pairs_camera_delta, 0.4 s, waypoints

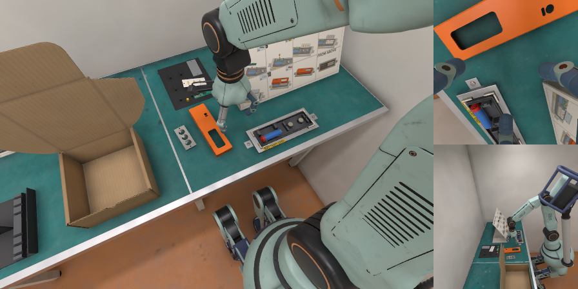R 43 -88 564, 9 45 89, 42 -83 37, 84, tips 0 -56 146, 41 24 146, -40 23 146. Base. Head -25 63. Camera 547, 0 -45 -89

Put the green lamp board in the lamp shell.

position x=-56 y=-25 z=+21 rotation rx=+0.4 ry=-0.6 rz=-6.0 grip=-36 thumb thumb_x=+0 thumb_y=+17 thumb_z=-5 index index_x=-17 index_y=-10 index_z=-13 middle middle_x=+17 middle_y=-10 middle_z=-13 | base forward=+0 left=+0 turn_left=+0.0
